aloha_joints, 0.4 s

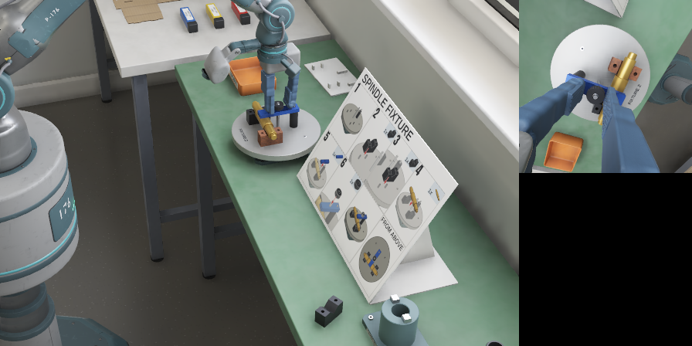R joints -28 46 85 0 49 -90, 586 300 114, 0 0 -100, -88 -48 0, 33. Torso joints 178. Base. Camera 756 -1378 1235, -9 78 -62, 99 12 0
[-0.495, 0.800, 1.479, -0.001, 0.863, -1.579, 0.37, 0.178, 0.000, 0.000, 0.000]

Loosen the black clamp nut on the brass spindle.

[-0.515, 0.815, 1.449, -0.001, 0.881, -0.600, 0.37, 0.178, 0.000, 0.000, 0.000]
